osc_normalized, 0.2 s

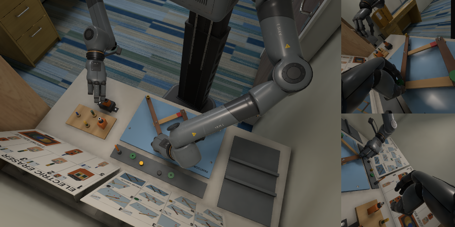R 533 -112 990, 46 11 -88, 58 72 39, 30, tips 17 23 123, 26 70 124, 6 70 124, -13 40 67. L 524 199 877, -1 0 -100, 6 100 0, 15, tips 20 -29 123, 25 -62 124, 6 -59 123, -14 -43 57. Base. Camera 749 362 1696, -40 -26 -88, -58 81 3

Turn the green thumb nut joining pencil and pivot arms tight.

[0.000, 0.000, 0.000, 0.000, 0.000, 0.000, 0.36, 0.000, 0.000, 0.000, 0.000, 0.000, 0.000, 0.000, 0.000, 0.000, 0.000, 0.000, 0.000, -0.002, 0.001, 0.003, 0.000, 0.004, 0.048, 0.64, 0.003, 0.042, 0.009, 0.000, -0.015, 0.003, 0.000, -0.025, 0.005, 0.000, 0.006, 0.009, 0.000, 0.000, 0.000]
